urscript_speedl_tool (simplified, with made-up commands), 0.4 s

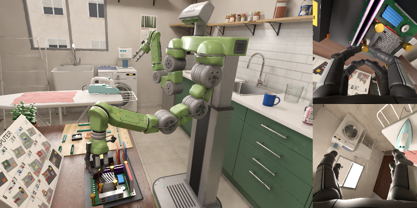R -128 150 1650, -45 62 64, -54 39 -75, 126, tips 18 -74 147, 18 74 147, -18 74 147, -18 -74 147. L -235 542 649, -10 98 -15, 75 -2 -66, 13, tips 19 14 147, 18 -14 147, -18 -6 144, -18 6 144. Base. Camera 1381, 1 34 94, 100 -4 0

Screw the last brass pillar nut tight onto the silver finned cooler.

right: speedl(in_tool([0.000, 0.000, 0.000, 0.00, 0.00, 0.00]), a=5)
right: rq_move(0)
right: set_thumb([0.000, 0.000, 0.000])
right: set_index([0.000, 0.000, 0.000])
right: set_middle([0.000, 0.000, 0.000])
right: set_ring([0.000, 0.000, 0.000])
left: speedl(in_tool([0.012, -0.030, -0.003, 0.36, -0.05, 2.03]), a=5)
left: rq_move(254)
left: set_thumb([0.000, 0.000, 0.000])
left: set_index([0.000, 0.000, 0.000])
left: set_middle([0.000, 0.000, 0.000])
left: set_ring([0.000, 0.000, 0.000])
set_base([0.000, 0.000, 0.000])
